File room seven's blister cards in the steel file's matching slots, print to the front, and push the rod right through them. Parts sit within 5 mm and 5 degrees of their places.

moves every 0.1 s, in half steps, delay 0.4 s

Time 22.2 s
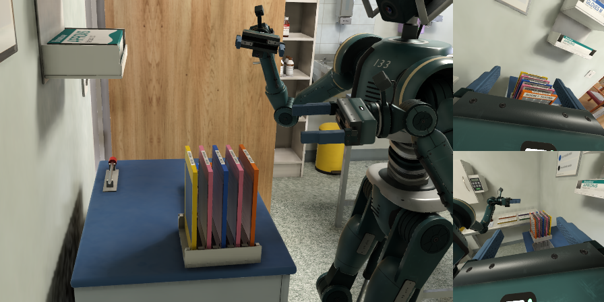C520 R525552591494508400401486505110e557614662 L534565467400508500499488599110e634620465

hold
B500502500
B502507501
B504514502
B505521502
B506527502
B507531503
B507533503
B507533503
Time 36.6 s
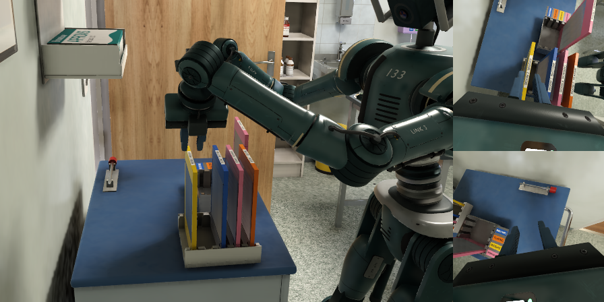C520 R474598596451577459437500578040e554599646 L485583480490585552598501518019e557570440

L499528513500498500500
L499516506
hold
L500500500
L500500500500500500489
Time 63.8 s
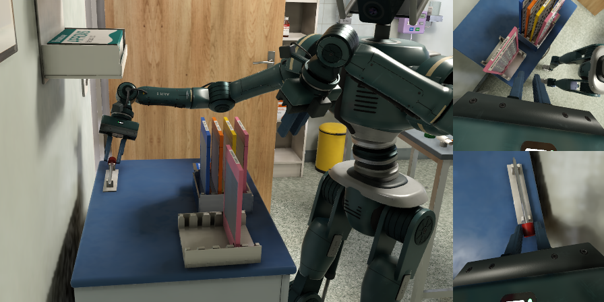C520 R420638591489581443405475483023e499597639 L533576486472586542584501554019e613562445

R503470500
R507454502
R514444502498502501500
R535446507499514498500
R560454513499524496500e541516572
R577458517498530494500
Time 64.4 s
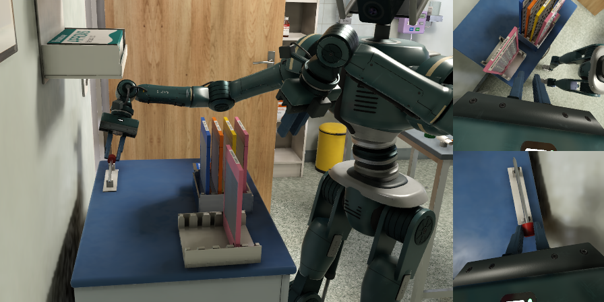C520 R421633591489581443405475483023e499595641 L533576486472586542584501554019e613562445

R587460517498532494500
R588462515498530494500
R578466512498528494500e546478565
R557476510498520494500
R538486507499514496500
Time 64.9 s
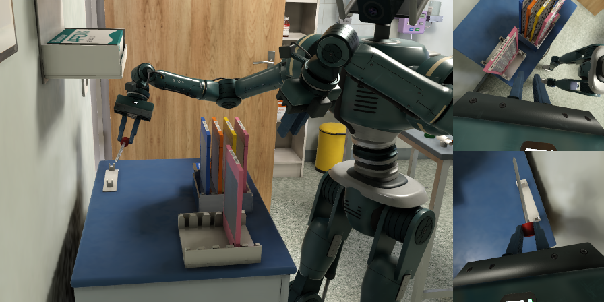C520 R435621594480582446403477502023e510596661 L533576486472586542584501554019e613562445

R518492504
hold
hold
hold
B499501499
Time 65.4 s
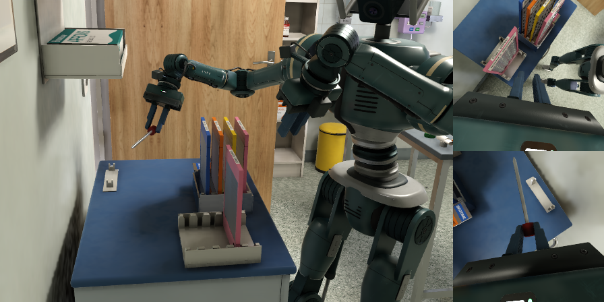C520 R451614596473582450404481521023e518592672 L533576486472586542584501554019e613562445

B494504495
B484509486
B472515476
B461521467
B453525460
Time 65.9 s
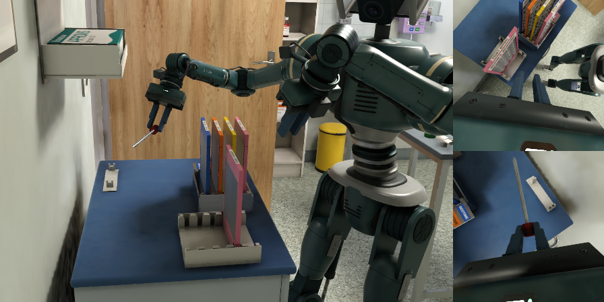C520 R451614596473582450404482522023e520592672 L533576486472586542584501554019e614562445

B448528455
B446530453
B447531454
B450529457
B455525461
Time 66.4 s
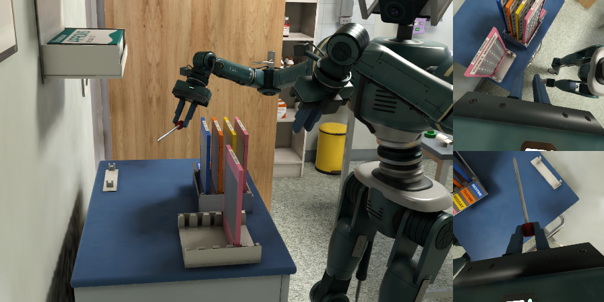C520 R476614616467582454407481532023e557592684 L545576496477586545590501544019e621562447

B463520467
B472515476
B484509486
hold
hold
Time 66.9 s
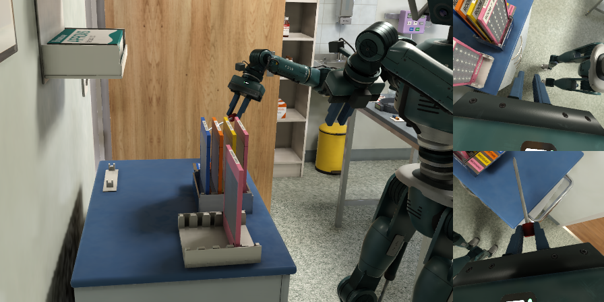C520 R519613638459582460414481548023e605592692 L565576509485586549596501527019e630562447

hold
hold
hold
hold
hold
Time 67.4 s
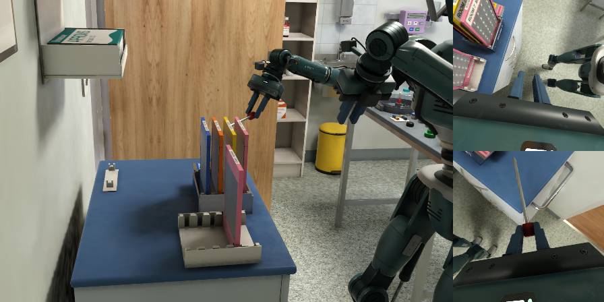C520 R524614641459582461416482550023e612592692 L567576510486586549597501525019e632562447

R510498483498506499500
R522496459497512498500
R532496434497518498500
R539496420495524497500
R546494410493526495500e477526477
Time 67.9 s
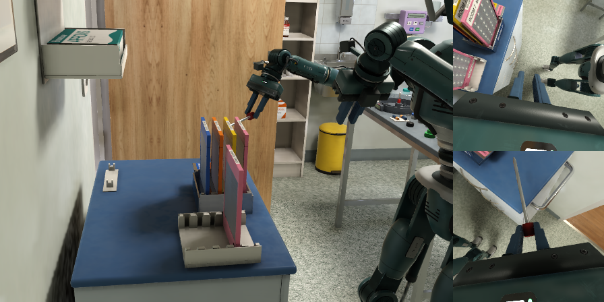C520 R526614639458582462416482552023e612592692 L568576511486586549597501525019e632562447

R548494404493528495500e462538463
R548494404493528495500e451542451
R548496404493528495500e445546436
R548496404493528495500e437546419
R548494404493528495500e432532413
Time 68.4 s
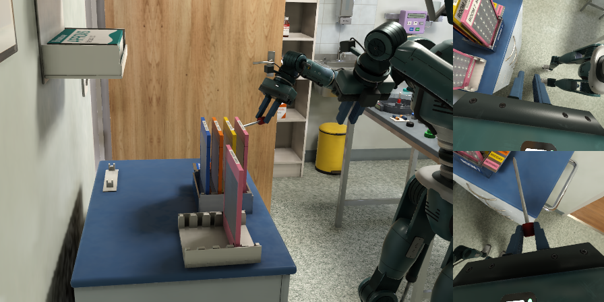C520 R535612620454582467428486568023e607597687 L568576510486586549597501525019e632562447

R547492403493528495500e425506412
R544492404493528495500e421486410
R542494402493528495500e421474400
R539494400493528495500e427466392
R534492399495522497500e438460387
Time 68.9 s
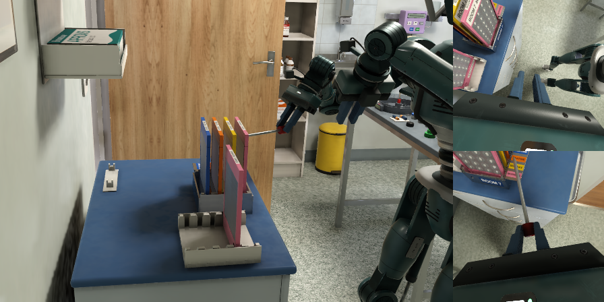C520 R549611594449583477448492585023e589606666 L568576510486586549597501525019e632562447

R531492397495516497500e448444390
R527492396495514497500e459438392
R523490399497514498500e470440393
R519490403497512498500e480438403
R515490413497510498500e488430416
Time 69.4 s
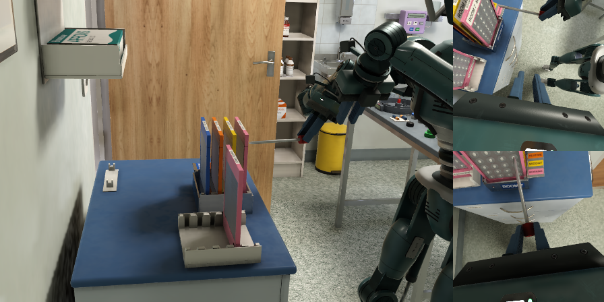C520 R559609567447584486470497595023e570595636 L568576510486586549597501525019e632562447

R510492434497508498500e495442438
R508496457496506499500e499458460
R505498479
hold
hold
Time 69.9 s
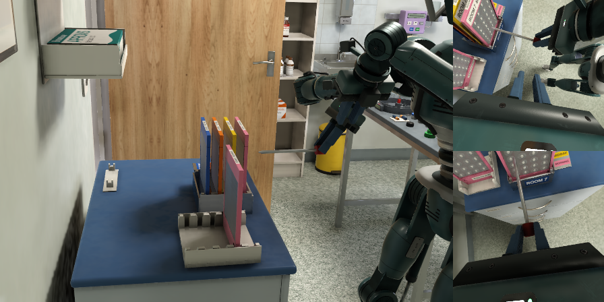C520 R564607541447584491482499598023e565578612 L568576510486586549597501525019e632562447

hold
R499520502e499496504
R499544502503500500500e497490508
R498564503e498490506
R498576503503502500500e499502504
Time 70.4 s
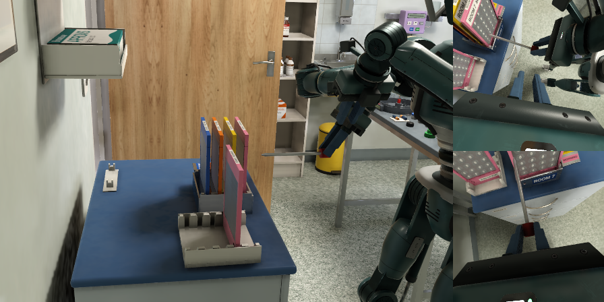C520 R565606537447584490484501599023e565576610 L568576510486586549597501525019e632562447

R498576503
R499570502
R497562500
R496552499
R488534499
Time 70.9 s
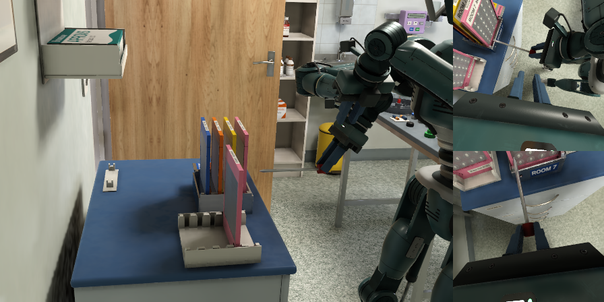C520 R565621538447585493485499599023e565576611 L568576510486586549597501525019e632562447

R482518497
R480506498
R480502498
hold
hold
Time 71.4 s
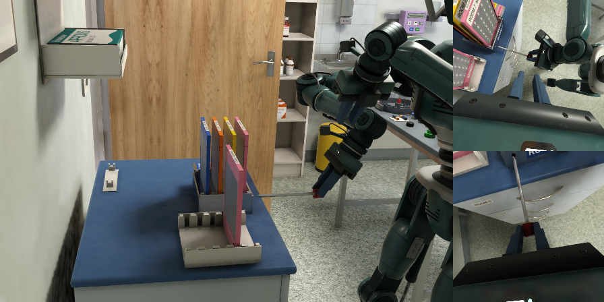C520 R563635538447585493485499599023e566582612 L568576510486586549597501525019e632562447

R500498500
hold
R496500499
R481500496
R463498493
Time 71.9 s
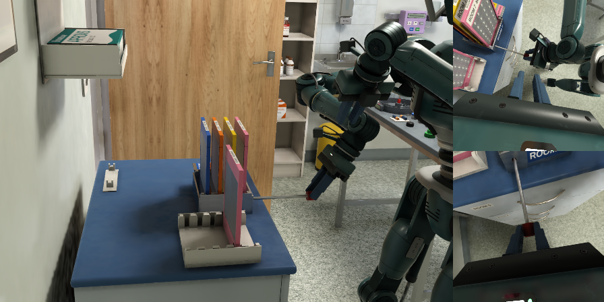C520 R560636537447585492485499599023e566582613 L568576510486586549597501525019e632562447

R450498491
R443498491
R440498492
R438498491
R438498491
R440498492
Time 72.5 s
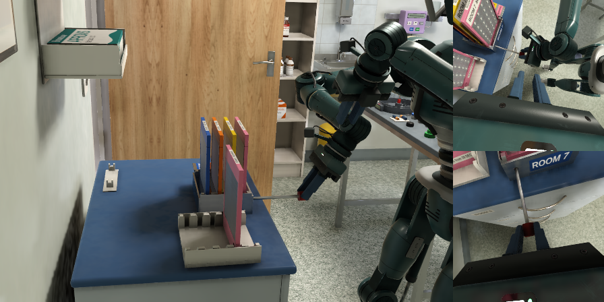C520 R549636536448585493485499599023e566581613 L568576510486586549597501525019e632562447

R440498492
R443496491
R454496492
R466494496
R475494497
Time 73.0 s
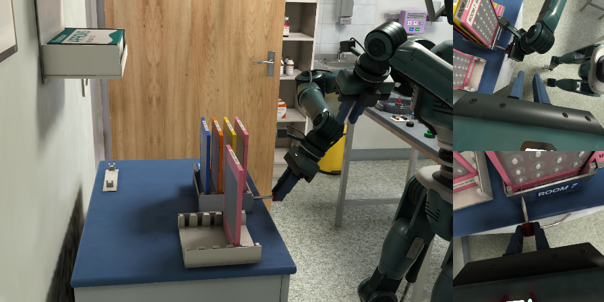C520 R534636533448585493484499599023e566580612 L568576510486586549597501525019e632562447

R478492497
R487492498
R493492500
R497492500
hold
